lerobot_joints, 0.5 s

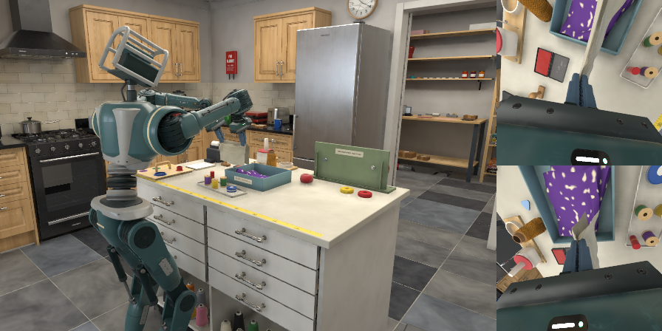R joints 109 13 -110 69 -78 72 143, 599 -54 207, 27 4 -96, -96 -1 -27, 2. L joints 110 29 -109 83 -80 61 -33, 592 99 207, 34 -22 -92, -94 -10 -32, 3. Torso joints 444. Base. Camera -676 -1271 512, 71 66 -23, 68 -73 0
{"right_j1.pos": 109.4, "right_j2.pos": 13.3, "right_j3.pos": -109.8, "right_j4.pos": 69.1, "right_j5.pos": -78.3, "right_j6.pos": 72.0, "right_j7.pos": 142.6, "right_grip.pos": 2, "left_j1.pos": 109.7, "left_j2.pos": 28.7, "left_j3.pos": -109.0, "left_j4.pos": 83.1, "left_j5.pos": -79.8, "left_j6.pos": 61.0, "left_j7.pos": -33.4, "left_grip.pos": 3, "t1.pos": 443.6, "forward.pos": 0.0, "left.pos": 0.0, "turn_left.pos": 0.0}

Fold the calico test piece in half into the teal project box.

{"right_j1.pos": 104.0, "right_j2.pos": 16.7, "right_j3.pos": -110.3, "right_j4.pos": 52.7, "right_j5.pos": -81.6, "right_j6.pos": 65.8, "right_j7.pos": 125.4, "right_grip.pos": 1, "left_j1.pos": 101.9, "left_j2.pos": 9.4, "left_j3.pos": -107.6, "left_j4.pos": 56.9, "left_j5.pos": -82.7, "left_j6.pos": 50.9, "left_j7.pos": -35.2, "left_grip.pos": 5, "t1.pos": 443.8, "forward.pos": 0.0, "left.pos": -0.1, "turn_left.pos": 0.0}
